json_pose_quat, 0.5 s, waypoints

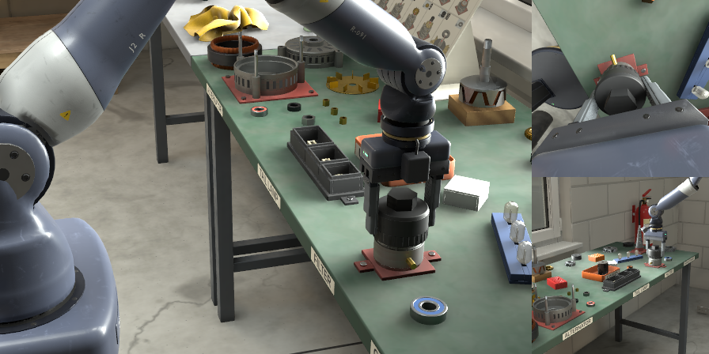R 580 107 69, 0 0 -100, 100 1 0, 74. Camera 121 -892 649, 23 87 -43, 97 -26 0
{"arm": {"position": [0.580, 0.107, 0.069], "rotation": [0.001, 0.705, 0.709, -0.002], "gripper": 0.074}}

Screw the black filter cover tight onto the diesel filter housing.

{"arm": {"position": [0.579, 0.107, 0.069], "rotation": [0.001, 0.963, 0.270, 0.003], "gripper": 0.060}}
